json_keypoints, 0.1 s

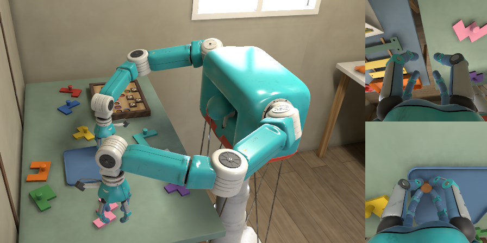R 520 -186 18, -1 1 -100, 72 70 0, 20, tips 0 -16 124, 17 0 123, 0 18 124, -18 0 124. L 577 321 177, 1 1 -100, 52 -85 -1, 45, tips 0 29 123, 29 0 123, 0 -29 123, -29 0 123. Base. Camera 696 1074 993, -31 -77 -55, -94 33 6
{"right": {"points": [521.2, -186.3, 138.4, 505.8, -199.6, 18.5, 534.6, -171.7, 18.4], "thumb": [0.0, -15.9, 123.9], "index": [16.5, 0.0, 122.9], "middle": [0.0, 17.6, 123.8], "ring": [-17.7, 0.0, 123.6]}, "left": {"points": [576.7, 319.8, 297.1, 594.2, 293.5, 176.9, 560.6, 348.7, 177.3], "thumb": [0.0, 28.9, 122.9], "index": [28.7, 0.0, 123.2], "middle": [0.0, -29.0, 122.8], "ring": [-28.8, 0.0, 123.0]}, "base": [0.0, 0.0, 0.000]}

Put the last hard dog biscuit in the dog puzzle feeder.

{"right": {"points": [521.2, -186.1, 139.0, 511.7, -193.8, 19.0, 528.9, -177.0, 19.0], "thumb": [0.0, -6.0, 118.6], "index": [5.3, 0.0, 117.0], "middle": [0.0, 3.1, 116.1], "ring": [-4.7, 0.0, 116.9]}, "left": {"points": [576.6, 319.8, 297.2, 594.0, 293.5, 177.0, 560.5, 348.5, 177.4], "thumb": [0.0, 28.1, 123.0], "index": [28.1, 0.0, 123.1], "middle": [0.0, -29.4, 122.9], "ring": [-28.5, 0.0, 122.9]}, "base": [-0.2, 0.0, 0.000]}
